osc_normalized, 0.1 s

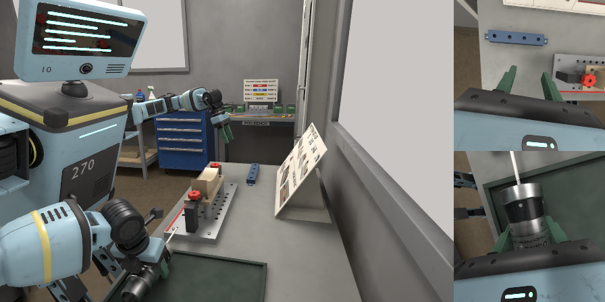R 408 -215 21, 2 34 -94, 100 -1 1, 63. L 473 446 189, 37 -7 -93, -17 -99 0, 52. Base. Camera 714 -667 508, -21 93 -32, 98 21 -2

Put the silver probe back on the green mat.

[0.000, 0.000, 0.000, 0.000, 0.000, 0.000, 0.04, 0.000, 0.000, 0.000, 0.000, 0.000, 0.000, 0.06, 0.000, 0.000, 0.000]
